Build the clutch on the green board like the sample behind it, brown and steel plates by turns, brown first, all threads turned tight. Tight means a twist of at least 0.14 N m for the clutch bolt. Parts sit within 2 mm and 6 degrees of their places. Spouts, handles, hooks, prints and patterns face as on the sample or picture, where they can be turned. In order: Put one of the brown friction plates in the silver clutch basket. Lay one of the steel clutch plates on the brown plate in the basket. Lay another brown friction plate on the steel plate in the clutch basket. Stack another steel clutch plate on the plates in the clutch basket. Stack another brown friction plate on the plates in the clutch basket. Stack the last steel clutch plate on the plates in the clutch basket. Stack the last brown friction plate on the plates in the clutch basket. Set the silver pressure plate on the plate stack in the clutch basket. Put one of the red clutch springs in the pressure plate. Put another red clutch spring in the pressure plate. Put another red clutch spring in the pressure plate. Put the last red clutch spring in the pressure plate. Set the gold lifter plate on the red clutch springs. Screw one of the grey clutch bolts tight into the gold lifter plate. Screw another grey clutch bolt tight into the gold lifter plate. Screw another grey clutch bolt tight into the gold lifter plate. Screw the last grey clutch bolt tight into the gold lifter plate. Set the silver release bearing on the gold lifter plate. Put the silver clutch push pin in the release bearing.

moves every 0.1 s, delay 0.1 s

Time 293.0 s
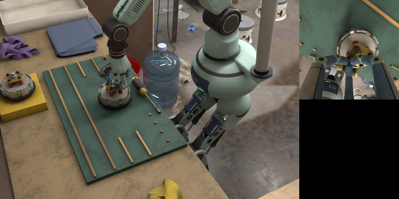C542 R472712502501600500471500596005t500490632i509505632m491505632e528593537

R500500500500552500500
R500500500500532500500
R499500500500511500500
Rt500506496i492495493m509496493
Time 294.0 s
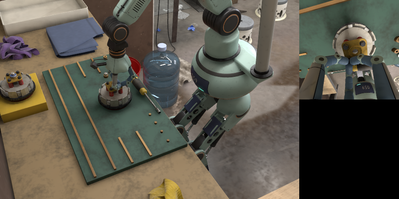C542 R472712502500600499528501596005t500490632i509505632m490505632e529593537

R500501500500459500500
R500501500500450500500
R500500500500446500500
R500499500500445500500m500501500
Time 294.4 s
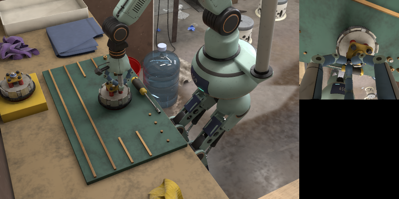C542 R472712502500600500481500598013t500485632i512507632m487507632e529593537

R500500500500444500500
R500500500500444500500
R500500500500445500500
R500500500500445500500
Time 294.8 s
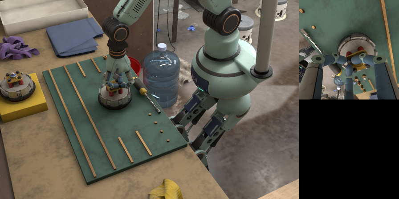C542 R472712502500600500410500543014t500485632i513507632m487508632e529593537

R500500500500445500500i501500500
R500500500500445499500
R500500500500444499500
R500500500500445500500
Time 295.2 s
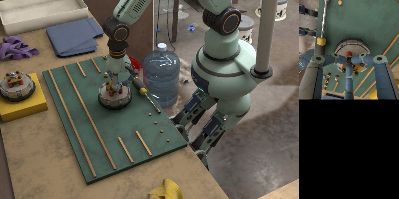C542 R472712502500600500407500463014t500485632i513507632m487508632e529593537

R500500500499445500500
R500500500499445500500
R499500501500445500500
R500500500500445500500
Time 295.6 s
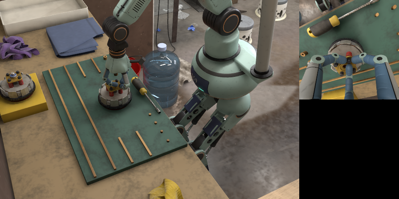C542 R472712502500600499465499406015t500485632i513507632m487508632e529593537

R500500500500444500500
R500500500500445500500
R500500500500445500500
R500500500500444500500
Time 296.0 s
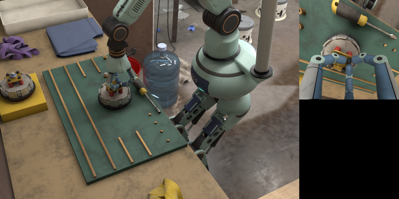C542 R472712502501600499545499410015t500485632i513507632m487508632e529593537

R500500500500444500500
R500500500500445500500
R500500500499445500500
R500500500499448500500
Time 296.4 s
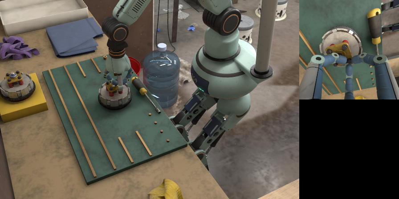C542 R472712502501600500596499472015t500485632i513507632m487508632e528593537

R500500500500468500500
R500500500500488500500
hold
hold
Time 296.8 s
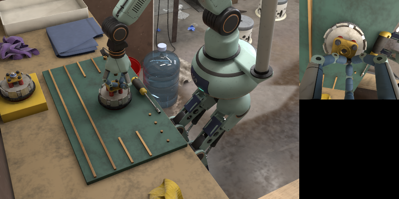C542 R472712502501600500598499522015t500485632i513507632m487508632e528593537

R500500500500502500500t500504500i496498500m504498500
R500500500500505500500
R500500500500515500500t500504500m504497500
R500500500500527500500t500504500i496498500m504497500
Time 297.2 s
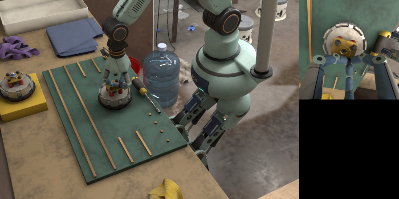C542 R472712502501600499598499519009t500488632i511506632m489507633e528593537

R500500500500540500500t500504501i496498501m499500500
R500500500501550500500t500500499i498499499m502498498
R500501500501554500500t500502498i496498496m505496496
R500502499500556500500
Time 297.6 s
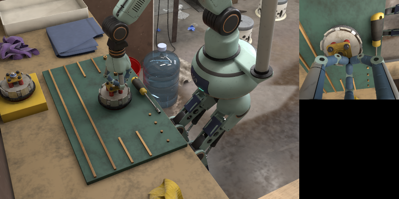C542 R472711502501600499593499464006t500490633i509505634m490506633e529593537

R500501500500556500500m505497497
R500501500500556500500t500502498i495498496
R500501500500555500500t500503498i494497496m505497497
R499501500500555500500i493497495m506497496
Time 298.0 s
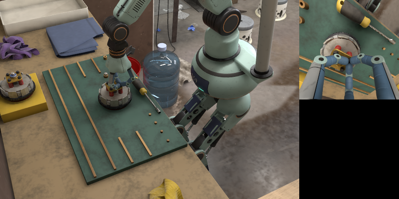C542 R472712502500600499535499407006t500490632i510505632m491505632e529593537

R499501500501555500500
R500501500500556500500t500504497i492496494m507497495
R500500500500556500500
R499500500500556499500t500506496i491495493m509496494
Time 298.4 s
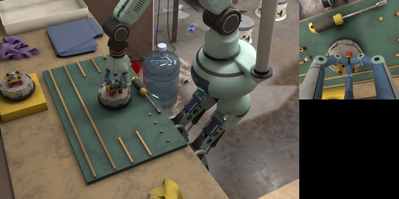C542 R472712502500600500456499410005t500490632i510505632m491505632e529592537

R499501500500555500500
R499501500500555500500i490494492m510496494
R499500500500556500500
R499500500500555500500
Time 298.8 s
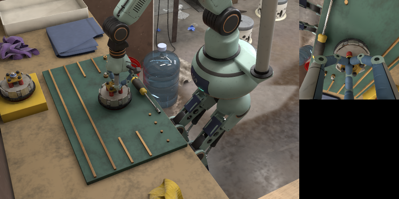C542 R472712502500600500404500472005t500490631i509505632m491505632e529593537

R500501500500555500500t500507496
R499501500500556500500
R499501500500555500500
R499501500500555500500
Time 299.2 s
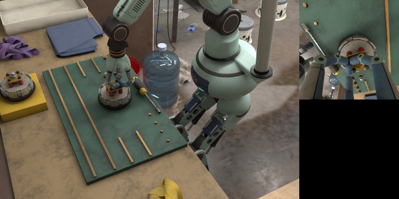C542 R472712502500600500415501552005t500490632i509505632m491504632e529593537

R499501500501555500500
R499501500501556500500
R499501500500555500500
R499501500500552501500
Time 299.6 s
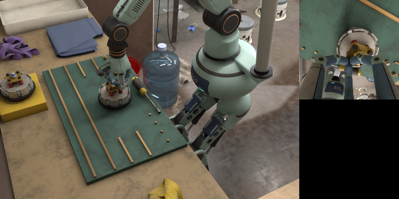C542 R472712502501600500481500598005t500490632i509505632m491504632e529593537

R499500500500533500500
R499500500500512500500
hold
hold
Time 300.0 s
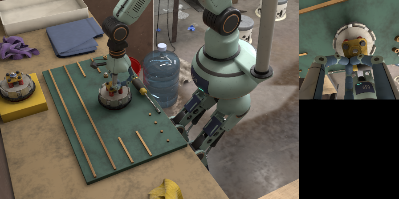C542 R472712502501600499530500595005t500490632i509505632m491505632e529593537

R499501500500498500500t500505496i493494493m508498495
R499501500500495500500t500502499i497498498m503499499
R499501500500485500500t500499500i501501500m499500500
R499501500500472500500t500496500i503502500m497502500
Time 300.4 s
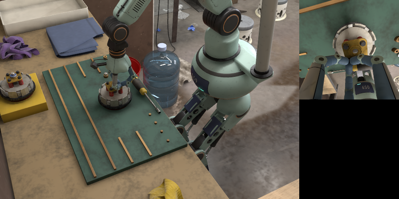C542 R472712502500600499528500596005t500490632i509505632m491505632e529593537

R499501500500458500500t500495500i504502500m496502500
R500500500500449500500
R500500500500445500500t500499500
R500500500500445500500m499501500
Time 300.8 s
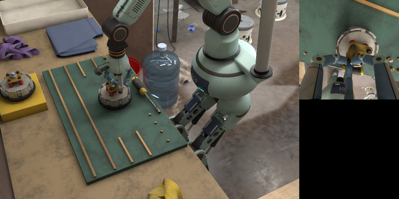C542 R472712502500600500471500596013t500485632i512507632m487506632e528593537

R500500500499445500500t500500501
R500500500499445500500
R500500501500445500500
R500500500500444500500t500499500
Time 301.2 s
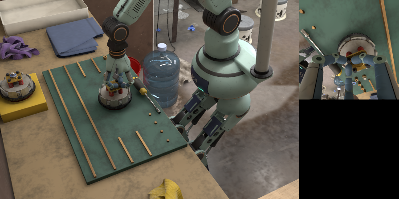C542 R472712502500600499410500544014t500485633i513508632m487507632e529593537

R500500500500445500500
R500500500500445500500
R500500500500444500500
R500500500500444500500
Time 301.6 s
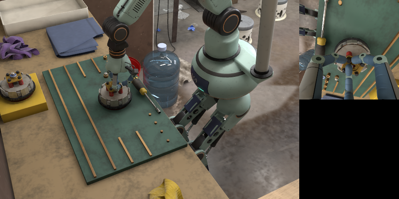C542 R472712502500600500407500463015t500484633i513508632m486507632e529593537

R500500500500445500500
R500500500500445500500
R500500500500445500500
R500500500500445500500
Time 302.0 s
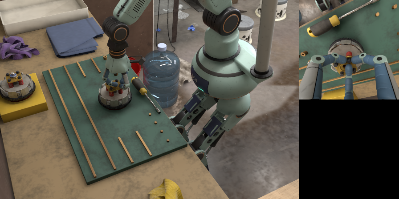C542 R472712502500600499455499411015t500484633i513508632m486507632e529593537

R500500500500445500500
R500500500500445500500
R500500500500445500500
R500500500500445500500
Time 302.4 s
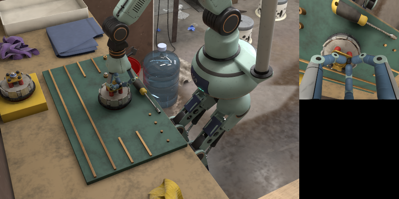C542 R472712502500600499545499411015t500484633i513508632m486507632e529593537

R500500500500445500500
R500500500500444500500
R500500500500444500500
R500500500500449500500
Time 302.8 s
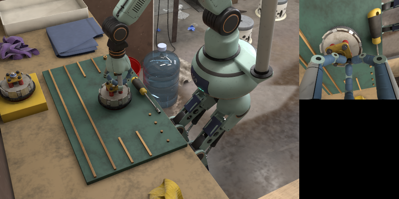C542 R472712502500600500596499473015t500484633i513508632m486507632e529593537

R500500500500467500500
hold
hold
hold
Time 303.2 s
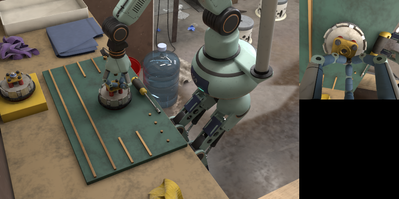C542 R472712502500600500598500522015t500484633i513508632m486507632e529593537

R500500500500501500500t500505500i496498500m504498500
R500500500500504500500
R500500500500515500500t500505500i496498500m504498500
R500500500500528500500t500505500i496497500m504498500
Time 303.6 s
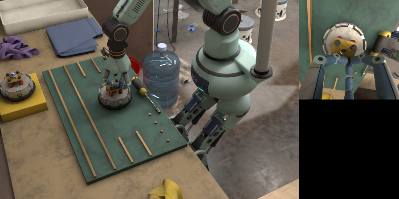C542 R472712502500600500599500517008t500489633i510506632m489506633e529593537

R500500500500541500500t500501500i500499500m501500500
R500500500500550500500t500502498i496498497m504497497
R500501500500554500500t500503497i495498496m505497496
R500501500500555500500t500504497i494497496m505496496
